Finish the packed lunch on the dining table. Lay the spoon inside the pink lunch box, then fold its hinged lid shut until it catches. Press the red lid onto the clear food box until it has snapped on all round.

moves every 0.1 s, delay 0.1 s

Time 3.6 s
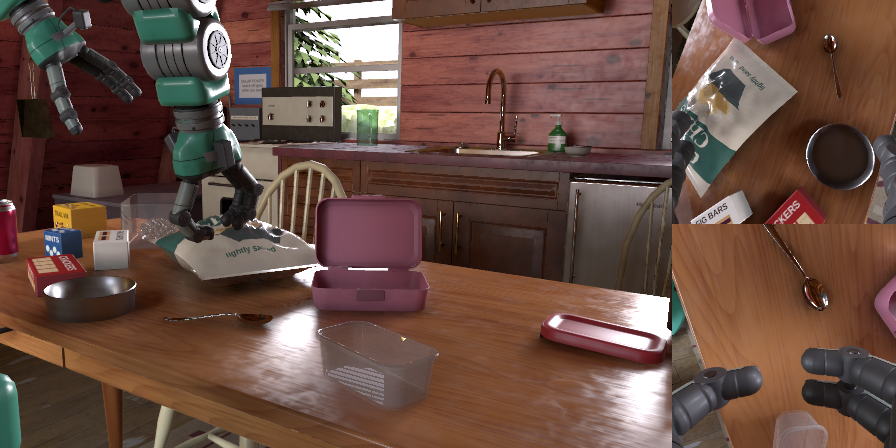C510 R462541461511596525563474573023t500478629i512518630m488518630e440421408 L409498506556582514471535411126t500575645i512426647m488426647e328412460

R480529528499480497500
R480529527499481497500
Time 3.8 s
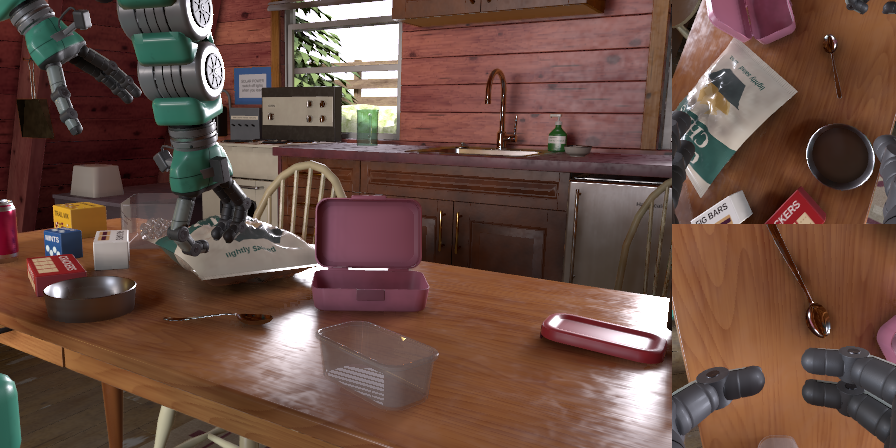C510 R458547467510596524551474582023t500479629i512519630m488519630e441425416 L409498506556582514471535411126t500575645i512426647m488426647e328412460

R481530526498481497500
R481529527498481497500
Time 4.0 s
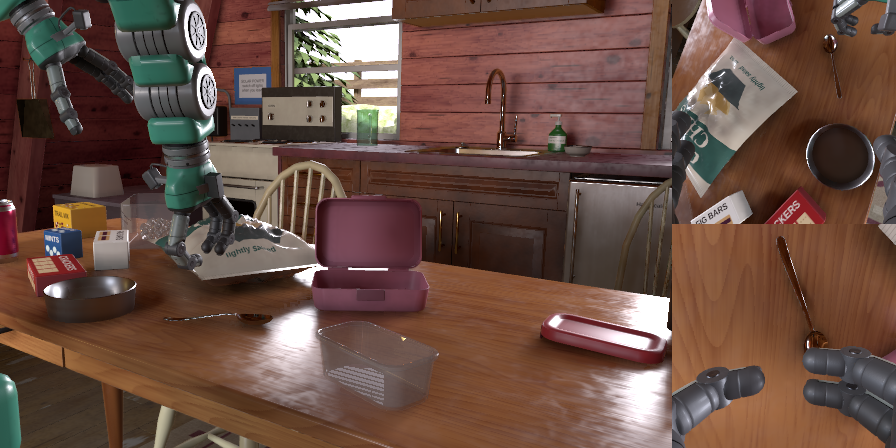C510 R454553473508597524539474588024t500479629i512520630m488520630e440430423 L409498506556582514471535411126t500575645i512426647m488426647e328412460

R482528525499482497500
R485524523499484497500
